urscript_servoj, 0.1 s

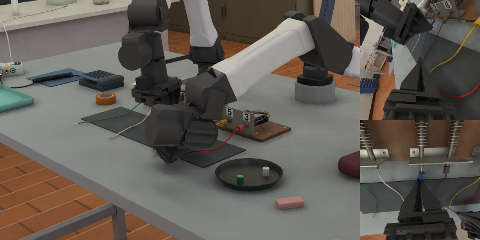R joints 20 25 96 60 84 14, 353 -161 847, -6 9 -99, -9 99 10, 4. L joints 24 68 46 52 19 44, 453 -63 877, -31 -90 -32, -36 42 -83, 1. Camera 1302 758 1293, -68 -65 -33, -68 73 -4
servoj([0.3491, 0.4394, 1.6799, 1.0506, 1.4594, 0.2518]) # right
rq_move(240) # right
servoj([0.4213, 1.1785, 0.8059, 0.8997, 0.3331, 0.7666]) # left
rq_move(253) # left

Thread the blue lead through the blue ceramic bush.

servoj([0.3491, 0.4394, 1.6772, 1.0533, 1.4584, 0.2505]) # right
servoj([0.4209, 1.1925, 0.7706, 0.9274, 0.3331, 0.7535]) # left
rq_move(255) # left
